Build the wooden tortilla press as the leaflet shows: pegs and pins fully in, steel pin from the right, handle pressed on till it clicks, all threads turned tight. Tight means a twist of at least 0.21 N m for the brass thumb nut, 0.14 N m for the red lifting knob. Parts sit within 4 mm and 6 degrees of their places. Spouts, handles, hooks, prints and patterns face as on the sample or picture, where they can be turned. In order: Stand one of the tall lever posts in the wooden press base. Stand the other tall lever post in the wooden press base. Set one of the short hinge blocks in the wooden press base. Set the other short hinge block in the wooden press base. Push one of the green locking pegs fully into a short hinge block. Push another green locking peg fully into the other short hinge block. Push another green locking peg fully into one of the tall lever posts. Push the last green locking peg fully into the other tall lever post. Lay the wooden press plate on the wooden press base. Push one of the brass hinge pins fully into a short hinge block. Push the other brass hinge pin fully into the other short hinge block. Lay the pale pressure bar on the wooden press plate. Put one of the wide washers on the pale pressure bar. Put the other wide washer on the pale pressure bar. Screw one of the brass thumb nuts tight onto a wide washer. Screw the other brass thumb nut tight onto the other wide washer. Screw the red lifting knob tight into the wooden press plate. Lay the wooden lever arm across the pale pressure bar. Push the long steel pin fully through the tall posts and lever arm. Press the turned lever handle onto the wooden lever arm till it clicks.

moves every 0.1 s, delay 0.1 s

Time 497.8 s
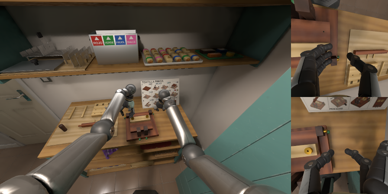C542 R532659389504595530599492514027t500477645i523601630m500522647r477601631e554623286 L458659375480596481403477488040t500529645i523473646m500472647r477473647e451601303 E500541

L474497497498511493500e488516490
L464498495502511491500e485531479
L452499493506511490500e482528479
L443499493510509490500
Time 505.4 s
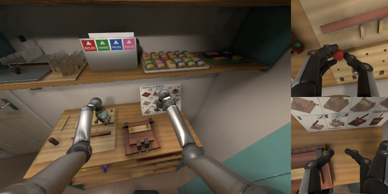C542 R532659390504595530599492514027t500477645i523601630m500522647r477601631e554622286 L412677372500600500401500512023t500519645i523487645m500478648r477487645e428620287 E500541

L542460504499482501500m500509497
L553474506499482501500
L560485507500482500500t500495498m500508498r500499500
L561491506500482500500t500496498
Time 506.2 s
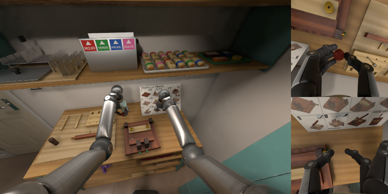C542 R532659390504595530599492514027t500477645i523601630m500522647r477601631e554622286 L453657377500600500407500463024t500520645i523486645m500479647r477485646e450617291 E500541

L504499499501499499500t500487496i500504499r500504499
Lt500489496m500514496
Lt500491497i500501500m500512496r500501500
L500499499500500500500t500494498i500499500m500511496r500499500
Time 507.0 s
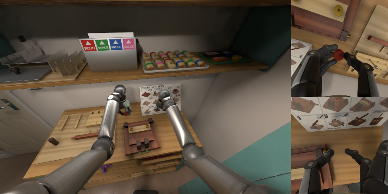C542 R532659389504595530599492514027t500477645i523601630m500522647r477601631e554622286 L457657377500600500409500459024t500520645i523486645m500478647r477486646e451617290 E500541

Lt500496499 B456493488
B448491486
B443491484
Lt500496499m500507498 B445491485
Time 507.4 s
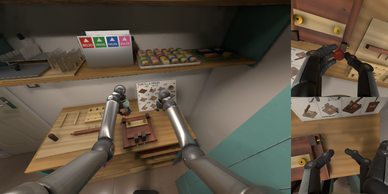C542 R532659388504595530599492514027t500477645i523601630m500522647r477601631e554623284 L457656376501600500409501459024t500521645i523485646m500479648r477485646e452618289 E500541

B451493486
B462494489
B476496493
B491498498
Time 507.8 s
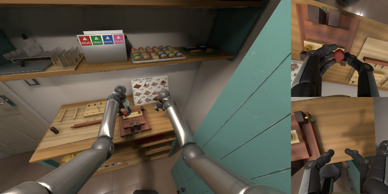C542 R532659391503595530599492514027t500477645i523601630m500522647r477601631e553622289 L456656379500600501409500459024t500521645i523485646m500479648r477485646e450617293 E500541

hold
hold
hold
hold
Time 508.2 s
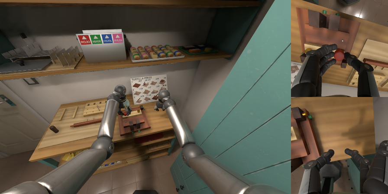C542 R532659390504595530599492514027t500477645i523601630m500522647r477601631e554622287 L457657378500600500409500459024t500521645i523485646m500479648r477485646e451616291 E500541

hold
hold
hold
hold
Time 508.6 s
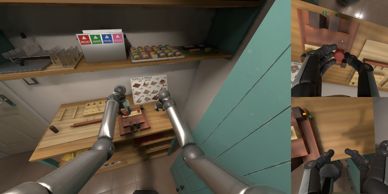C542 R532659389504595530599492514027t500477645i523601630m500522647r477601631e554623287 L457656378500600501409501459024t500521645i523485646m500479648r477485646e451617291 E500541

hold
L500505498
L499512497
L499523497
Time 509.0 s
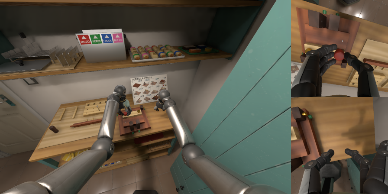C542 R532659389504595530599492514027t500477645i523601630m500522647r477601631e554622286 L457658377500600500409500459024t500521645i523485646m500479648r477485646e451617290 E500541

L499529498
L498525498
L498516499500500500500
L500508499
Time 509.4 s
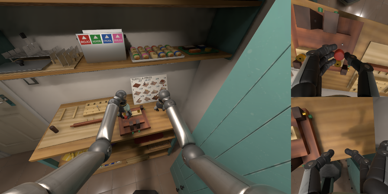C542 R532659390504595530599492514027t500477645i523601630m500522647r477601631e554623286 L456668377500600500409500459024t500521645i523485646m500479648r477485646e448619289 E500541

hold
hold
hold
hold
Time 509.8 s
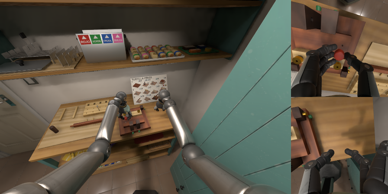C542 R532659389504595530599492514027t500477645i523601630m500522647r477601631e554623286 L456671377500600500409500460024t500521645i523485646m500479648r477485646e447619289 E500541

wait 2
L499499499
hold
L500499498
hold
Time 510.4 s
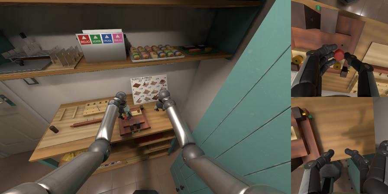C542 R532659389504595530599492514027t500477645i523601630m500522647r477601631e554623286 L456671377500600500409500460024t500521645i523485646m500479648r477485646e447619289 E500541

hold
L499501497
L499503495
L498506493500500499500
L498508492
